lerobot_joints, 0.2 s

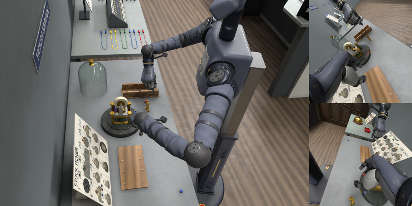R joints 26 44 -43 115 85 -76 -31, 345 -107 248, -30 7 -95, 11 99 3, 24, tips 15 20 125, 15 74 125, 7 44 74, -10 40 66, -21 40 59. L joints 52 71 -77 118 91 -44 -41, 394 214 242, 0 0 -100, -23 97 0, 15, tips 15 -25 124, 15 -68 126, 6 -43 74, -10 -40 66, -21 -39 60. Torso joints 921. Base. Camera 346 1100 1311, -1 -72 -70, -99 -7 8
{"right_j1.pos": 25.9, "right_j2.pos": 44.2, "right_j3.pos": -43.4, "right_j4.pos": 114.8, "right_j5.pos": 85.4, "right_j6.pos": -75.8, "right_j7.pos": -30.7, "right_grip.pos": 25, "right_thumb_x.pos": 14.6, "right_thumb_y.pos": 19.6, "right_thumb_z.pos": 124.5, "right_index_x.pos": 14.8, "right_index_y.pos": 74.4, "right_index_z.pos": 125.5, "right_middle_x.pos": 6.6, "right_middle_y.pos": 43.7, "right_middle_z.pos": 73.8, "right_ring_x.pos": -9.8, "right_ring_y.pos": 40.4, "right_ring_z.pos": 65.9, "right_little_x.pos": -21.1, "right_little_y.pos": 39.6, "right_little_z.pos": 59.1, "left_j1.pos": 51.6, "left_j2.pos": 70.7, "left_j3.pos": -77.3, "left_j4.pos": 117.7, "left_j5.pos": 91.5, "left_j6.pos": -43.8, "left_j7.pos": -40.9, "left_grip.pos": 16, "left_thumb_x.pos": 14.7, "left_thumb_y.pos": -25.4, "left_thumb_z.pos": 124.3, "left_index_x.pos": 15.3, "left_index_y.pos": -67.9, "left_index_z.pos": 125.8, "left_middle_x.pos": 6.4, "left_middle_y.pos": -43.5, "left_middle_z.pos": 74.3, "left_ring_x.pos": -9.8, "left_ring_y.pos": -40.3, "left_ring_z.pos": 65.9, "left_little_x.pos": -21.4, "left_little_y.pos": -39.0, "left_little_z.pos": 59.8, "t1.pos": 920.5, "forward.pos": 0.0, "left.pos": 0.0, "turn_left.pos": 0.0}

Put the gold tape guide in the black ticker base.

{"right_j1.pos": 21.2, "right_j2.pos": 47.0, "right_j3.pos": -38.6, "right_j4.pos": 116.9, "right_j5.pos": 86.6, "right_j6.pos": -72.9, "right_j7.pos": -46.1, "right_grip.pos": 25, "right_thumb_x.pos": 14.5, "right_thumb_y.pos": 19.9, "right_thumb_z.pos": 124.5, "right_index_x.pos": 14.8, "right_index_y.pos": 73.8, "right_index_z.pos": 125.4, "right_middle_x.pos": 6.5, "right_middle_y.pos": 43.1, "right_middle_z.pos": 73.5, "right_ring_x.pos": -9.8, "right_ring_y.pos": 40.7, "right_ring_z.pos": 65.6, "right_little_x.pos": -20.8, "right_little_y.pos": 39.6, "right_little_z.pos": 59.1, "left_j1.pos": 51.6, "left_j2.pos": 70.7, "left_j3.pos": -77.3, "left_j4.pos": 117.7, "left_j5.pos": 91.5, "left_j6.pos": -43.9, "left_j7.pos": -40.9, "left_grip.pos": 16, "left_thumb_x.pos": 14.9, "left_thumb_y.pos": -25.6, "left_thumb_z.pos": 124.3, "left_index_x.pos": 15.2, "left_index_y.pos": -67.8, "left_index_z.pos": 125.8, "left_middle_x.pos": 6.4, "left_middle_y.pos": -43.5, "left_middle_z.pos": 74.5, "left_ring_x.pos": -9.9, "left_ring_y.pos": -40.2, "left_ring_z.pos": 65.9, "left_little_x.pos": -21.6, "left_little_y.pos": -39.1, "left_little_z.pos": 59.4, "t1.pos": 920.4, "forward.pos": 0.0, "left.pos": 0.0, "turn_left.pos": 0.0}
